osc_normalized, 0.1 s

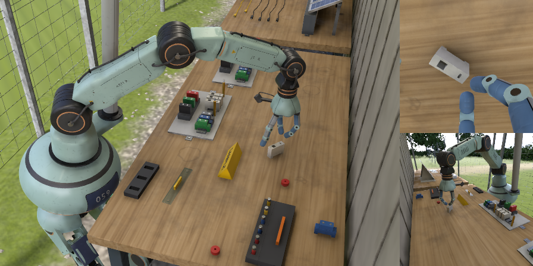R 467 423 78, 3 -1 -100, 30 95 0, 61, tips 0 -89 145, 11 7 146, -11 7 146. Base. Camera 895 -664 935, -46 65 -60, 82 57 0

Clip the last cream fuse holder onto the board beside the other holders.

[0.006, 0.009, -0.002, 0.005, 0.013, -0.033, 0.14, 0.000, 0.000, 0.000, 0.000, 0.000, 0.000, 0.000, 0.000, 0.000, 0.000, 0.000, 0.000]
